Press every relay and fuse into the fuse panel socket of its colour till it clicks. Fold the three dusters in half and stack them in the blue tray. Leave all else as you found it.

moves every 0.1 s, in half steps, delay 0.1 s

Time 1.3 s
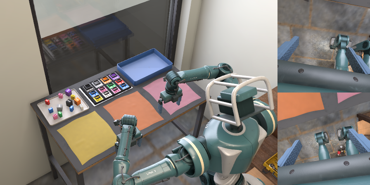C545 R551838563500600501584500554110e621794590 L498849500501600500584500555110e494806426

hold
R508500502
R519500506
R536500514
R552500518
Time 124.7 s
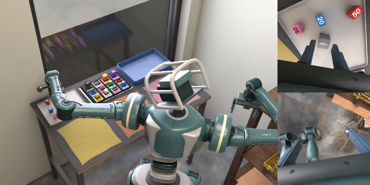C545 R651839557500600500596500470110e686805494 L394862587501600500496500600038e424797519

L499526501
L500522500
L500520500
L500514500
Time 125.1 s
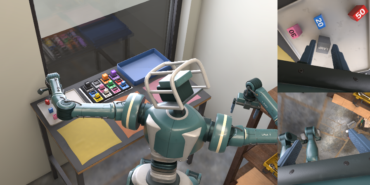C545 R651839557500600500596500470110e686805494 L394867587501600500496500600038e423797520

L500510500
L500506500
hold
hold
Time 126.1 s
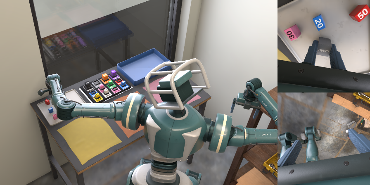C545 R651839557500600500596500470110e686805494 L394869587501600500496500600027e423798520

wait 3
L500488500
L500474500
L499456499
L503446500
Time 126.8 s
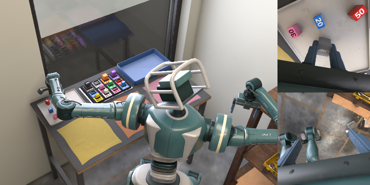C545 R651839557500600500596500470110e686805494 L394866587501600500496500600027e423797520

L515444516499508501500
L529452533499516501500
L542472546500524500500
L549488553500528500500
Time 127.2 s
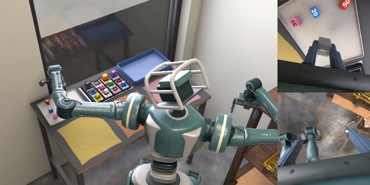C545 R651839557500600500596500470110e686805494 L398855592500600500503500600027e423795521

L552498559500530500500
L552500559500530500500
L552498559501528501500
L552498559501528501500
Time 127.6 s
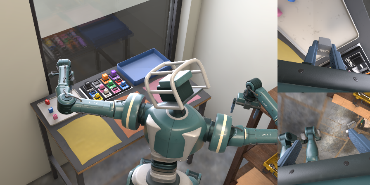C545 R651839557500600500596500470110e686805494 L409854604500600499524501597027e423797529

L553498557500528500500
L553498557500528500500
L552498559500530500500
L552498559500530500500
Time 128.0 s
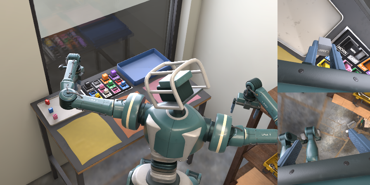C545 R651839557500600500596500470110e686805494 L420854616500600500544501590027e423800539

L552498559501528501500
L552498559501528501500
L552498559500530500500
L552500559500530500500
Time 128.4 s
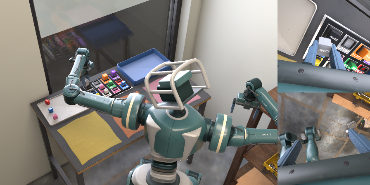C545 R651839557500600500596500470110e686805494 L431854628499600500562501579027e425805552

L552500559500528500500
L549502556503528500500
L539518543503522500500
L526536530500514500500
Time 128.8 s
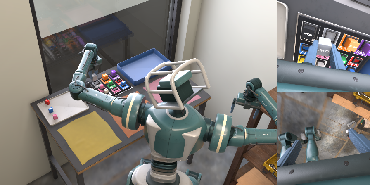C545 R651839557500600500596500470110e686805494 L441854640500600500577500564027e430810565

L513540516500508500500
L506532506
L500516500
hold
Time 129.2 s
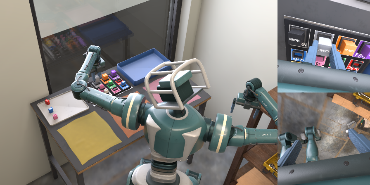C545 R651839557500600500596500470110e686805494 L444862643499600500580500560027e432812569

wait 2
L500502500
L499504501
L497504500
hold
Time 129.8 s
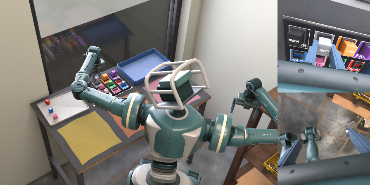C545 R651839557500600500596500470110e686805494 L443862643499600500580500560027e432812569

L499502499
hold
hold
hold
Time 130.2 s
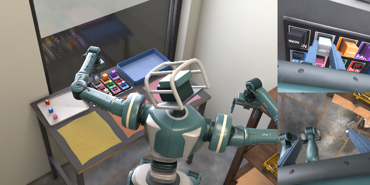C545 R651839557500600500596500470110e686805494 L443863643499600500580500560027e432812569

hold
L501500501
L501504501
L500506500
L500510500
L500510500
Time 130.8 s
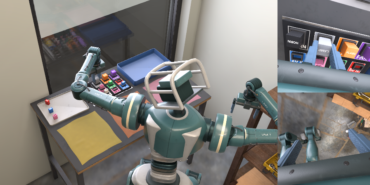C545 R651839557500600500596500470110e686805494 L443864643499600500580500560027e432813569

L500512500e499494501
L500514500
L500516500
L500518500
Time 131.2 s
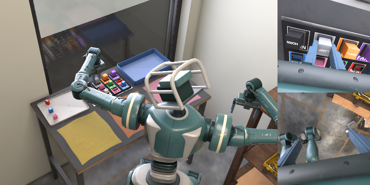C545 R651839557500600500596500470110e686805494 L443865643499600501580500560027e432812569

L500520500
L500522500497500500500
L500518500
hold
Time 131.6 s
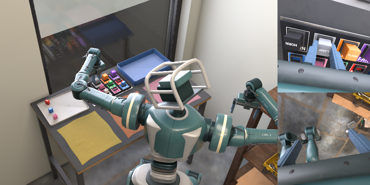C545 R651839557500600500596500470110e686805494 L443866643500600500580500560027e432812569

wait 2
L500514500
L500510500
L500506500
L500502500
L500498500
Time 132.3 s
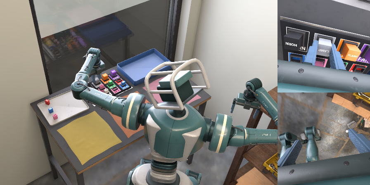C545 R651839557500600500596500470110e686805494 L443866643500600500580500560027e432812569

L500494500
hold
hold
L500498500
hold
hold
hold
L500500500
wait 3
L500500500500500500513
hold
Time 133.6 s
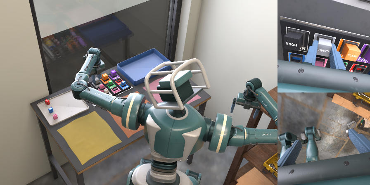C545 R651839557500600500596500470110e686805494 L443866643499600500580501560027e432812569

hold
hold
hold
hold
L500484500
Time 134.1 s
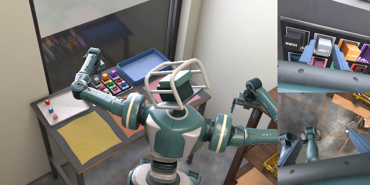C545 R651839557500600500596500470110e686805494 L443866643499600500580501560040e432812569

L499468499
L494454494500502500500
L485450490500506500500
L464462477500516500500
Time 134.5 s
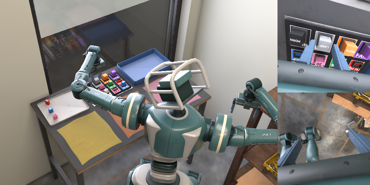C545 R651839557500600500596500470110e686805494 L443860643499600500580501560040e432811569

L445482464500526500500
L434496458500530500500
L434500458500530500500
L434502458500530500500
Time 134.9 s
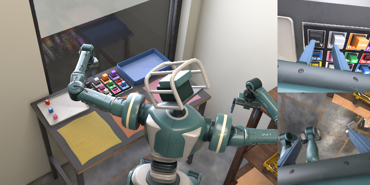C545 R651839557500600500596500470110e686805494 L433855636499600500589500547040e428808562

L433502457500530500500
L433502457500530500500
L433500457500530500497
L434500458500530500500
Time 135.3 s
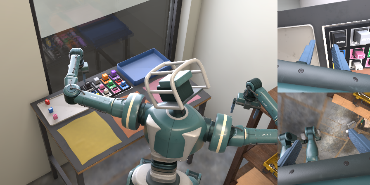C545 R651839557500600500596500470110e686805494 L419855627500600500597500526040e425805552

L434500458500530500500
L434502458500530500500
L434500458500528500500
L434500458500528500500
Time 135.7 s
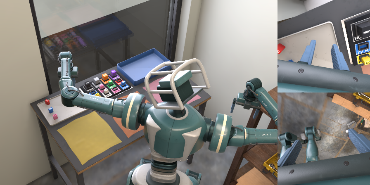C545 R651839557500600500596500470110e686805494 L405855618500600500600500505037e423802545

L433500457500530500500
L433502457500530500500
L434502458501530501500e497504486
L434500458501530501500
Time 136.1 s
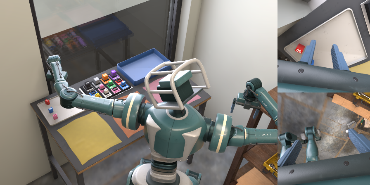C545 R651839557500600500596500470110e686805494 L391855609500600500599500484037e423800541

L435500460500530500500
L441508462500528500500
L451518470500522500500
L469524483501514501500
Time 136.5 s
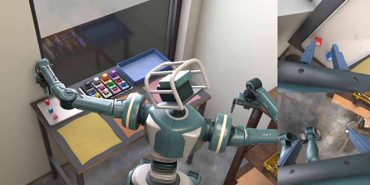C545 R651839557500600500596500470110e686805494 L377855601501600500593500463037e423801541

L489524494
L499516499
hold
hold
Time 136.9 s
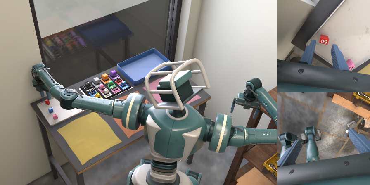C545 R651839557500600500596500470110e686805494 L373860598500600501590500457037e423802541

hold
L500504500
L501510499497500500500
L501516499
L501520499
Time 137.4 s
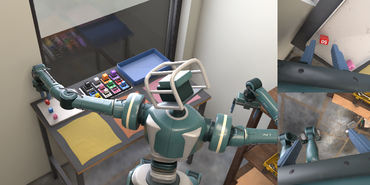C545 R651839557500600500596500470110e686805494 L373861598500600500591500457037e423802541

L500524500500502500500
L501526499
L500526500
L500522500
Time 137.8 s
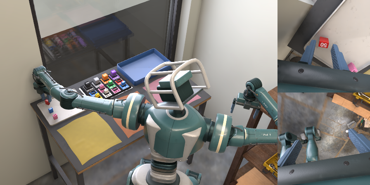C545 R651839557500600500596500470110e686805494 L374866598500600499590500457037e423802542

L500518500
L500512500
L501506501
hold
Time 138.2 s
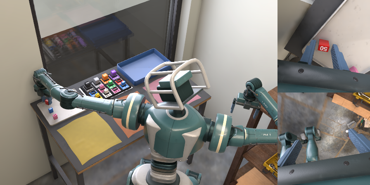C545 R651839557500600500596500470110e686805494 L374869598500600499590500457037e423803542

L500500500
hold
L500500500500500500463
hold
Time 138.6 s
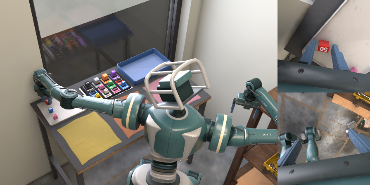C545 R651839557500600500596500470110e686805494 L374870598500600499590500457036e423803542

L500500500
hold
hold
hold
L500488500
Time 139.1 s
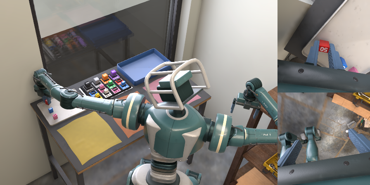C545 R651839557500600500596500470110e686805494 L374870598500600499590500457022e423803542

L500474500
L499456499
L503444500
L518440507500494500500
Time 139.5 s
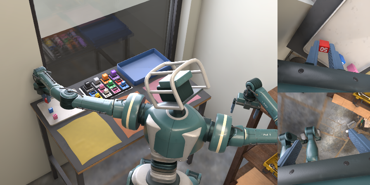C545 R651839557500600500596500470110e686805494 L374865598500600500590500457022e423802542

L539446518500488500500
L559468529500482500500
L570488535499478499500
L576498538499476499500
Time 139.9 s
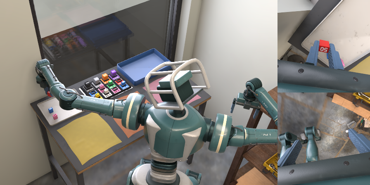C545 R651839557500600500596500470110e686805494 L381854601500600500593500464022e423800539

L579498538500478500500
L579498538500478500500
L577500536499476499500
L576500538499476499500
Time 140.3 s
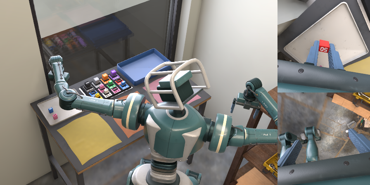C545 R651839557500600500596500470110e686805494 L397854609499600500598501480022e423800539

L576498538500476500500
L577498539501478499500
L579498538501478499500
L577498539500476500500
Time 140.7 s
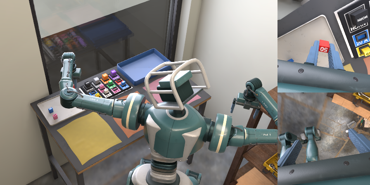C545 R651839557500600500596500470110e686805494 L413854617500600499600500497022e423801543

L576498538500476500500
L576500538500476500500
L577498536500478500500
L579498538500478500500
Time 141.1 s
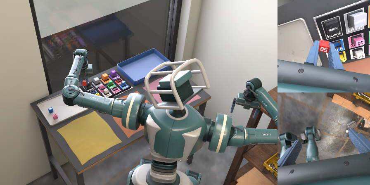C545 R651839557500600500596500470110e686805494 L429854626500600500599500514022e425804551

L577498539501476499500
L576500538501476499500
L576500538500478500500
L576498538500478500500e526514558
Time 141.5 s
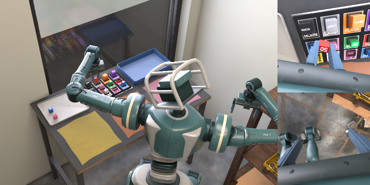C545 R651839557500600500596500470110e686805494 L446853634500600500595500530022e428808561

L577498539500476500500
L576498538501476499500
L577500536500476500500
L576498538500478500500
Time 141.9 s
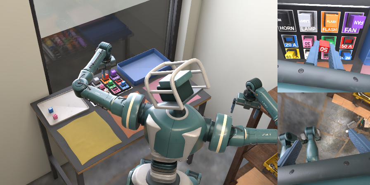C545 R651839557500600500596500470110e686805494 L462853642500600500589500546022e434812573

L574502536500478500500
L556522529501484499500
L535540519501490499500
L517544509500494500500
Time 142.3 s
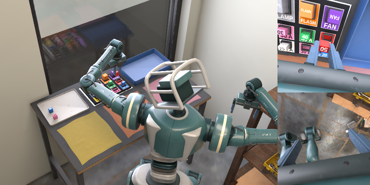C545 R651839557500600500596500470110e686805494 L477855649500600500581500559022e443815583

L506534503500498500500
L500518500
hold
hold
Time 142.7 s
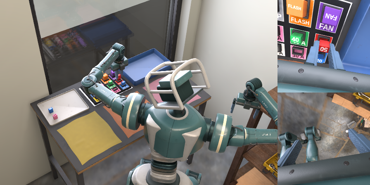C545 R651839557500600500596500470110e686805494 L479862650500600500580500561022e444817584

L500502500
L501506499
L500508497
L500506497
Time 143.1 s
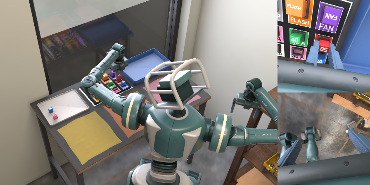C545 R651839557500600500596500470110e686805494 L479863650500600500580500561022e444817584

L499504499
L500502500
hold
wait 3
L500504500
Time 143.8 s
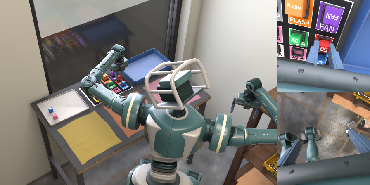C545 R651839557500600500596500470110e686805494 L479863650500600500580500561022e444817584

L500508500
L500510500
L500510500
L500512500
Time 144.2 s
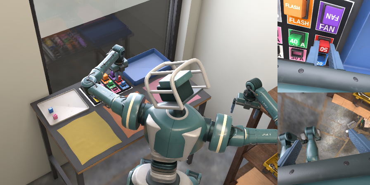C545 R651839557500600500596500470110e686805494 L479864650500600500580500561022e443818584

L500512500
L501514499
L501518499
L500520500
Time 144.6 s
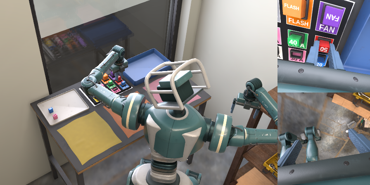C545 R651839557500600500596500470110e686805494 L479865650500600501580499561022e443818583

L500522500
L500520500
hold
hold
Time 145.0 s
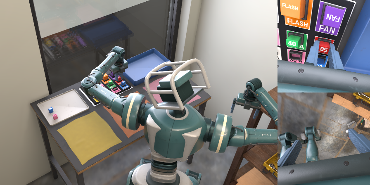C545 R651839557500600500596500470110e686805494 L479867650500600501580499561022e443818583

hold
L501512499
L501510499
L500506500
L500504500
L500500500
L501498499
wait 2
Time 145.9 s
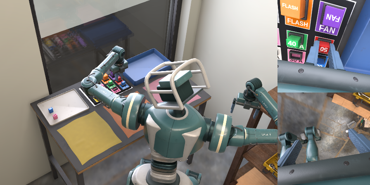C545 R651839557500600500596500470110e686805494 L479867650500600500580500561022e443818583

hold
L500498500500500500513
hold
hold
hold
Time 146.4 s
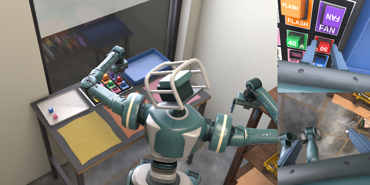C545 R651839557500600500596500470110e686805494 L479866650500600501580500561035e443818583

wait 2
L500488500
L500472500
L496456496
L489448489
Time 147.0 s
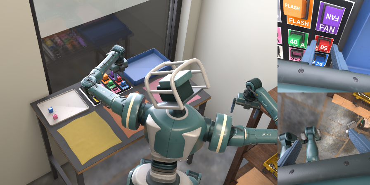C545 R651839557500600500596500470110e686805494 L479864650500600501580500561035e444818584

L468460470
L448480453
L436494443
L434498441
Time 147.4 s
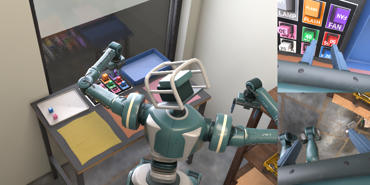C545 R651839557500600500596500470110e686805494 L472856644500600501580500561035e438814578

L434500441
L434502441497500500500
L434502441
L434500441
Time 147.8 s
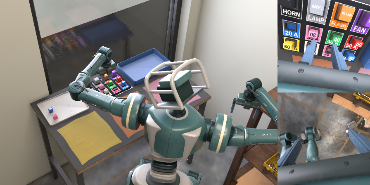C545 R651839557500600500596500470110e686805494 L459856632500600500580500561035e429809563

L436500440
L437500441e481472426
L434502441
L436500443
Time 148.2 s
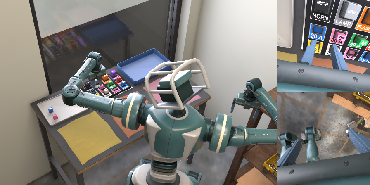C545 R651839557500600500596500470110e686805494 L445856619500600500580500561035e424802547

L434500441
L436500443
L434500441
L434500441e504486438
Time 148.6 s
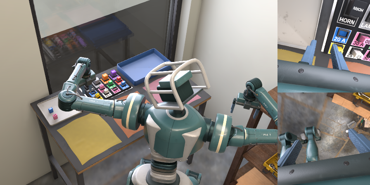C545 R651839557500600500596500470110e686805494 L431855607500600500580500561035e423796532

L436500443
L436502443
L434500441
L434500441
